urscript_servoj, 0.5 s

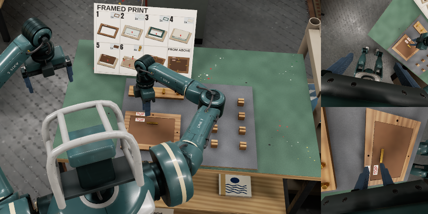R joints 76 49 -83 80 -86 96 -52, 472 -300 65, -27 8 -96, -95 12 28, 30. L joints 123 12 -79 71 -62 115 -111, 415 28 441, 0 0 -100, 0 -100 0, 110. Torso joints 425. Base. Camera -490 67 1484, 54 -24 -80, -38 -93 2
servoj([1.3338, 0.8625, -1.4468, 1.3999, -1.5017, 1.6842, -0.9029]) # right
rq_move(186) # right
servoj([2.1504, 0.2037, -1.3753, 1.2477, -1.0845, 2.0124, -1.9288]) # left
rq_move(0) # left
set_torso([0.425])
set_base([0.000, 0.000, 0.0000])

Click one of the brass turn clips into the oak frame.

servoj([1.4061, 0.7143, -1.4953, 1.1820, -1.6241, 1.6249, -1.6595]) # right
servoj([2.1496, 0.2042, -1.3755, 1.2496, -1.0846, 2.0113, -1.9278]) # left
set_base([0.000, 0.000, -0.0001])
